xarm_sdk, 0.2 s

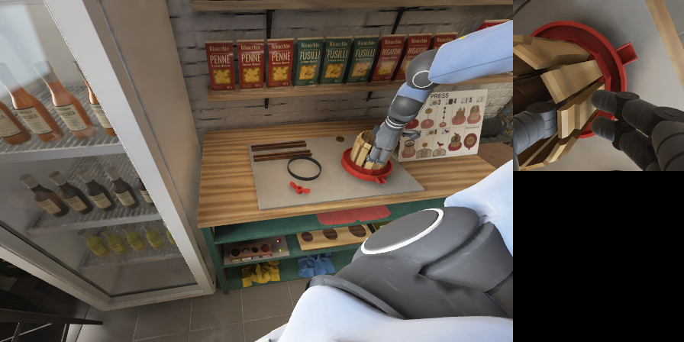R 374 -788 129, 15 -24 -96, -51 81 -28, 23, tips 0 -43 177, 15 2 172, -15 3 173. Base. Camera 119 -56 638, 60 -41 -68, -57 -82 0
arm.set_servo_cartesian([374.2, -788.2, 129.5, -163.5, -0.2, -147.8])
arm.set_gripper_position(129)
arm.move_thumb(0.0, -43.1, 176.8)
arm.move_index(15.2, 1.9, 172.0)
arm.move_middle(-15.2, 3.2, 172.7)
base.move(0.0, 0.0, 0.0)

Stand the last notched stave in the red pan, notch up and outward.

arm.set_servo_cartesian([375.2, -789.2, 129.7, -164.0, -0.2, -147.8])
arm.set_gripper_position(126)
arm.move_thumb(0.0, -41.0, 177.4)
arm.move_index(15.2, 1.8, 173.0)
arm.move_middle(-15.2, 3.1, 173.0)
base.move(0.0, -0.1, 0.0)
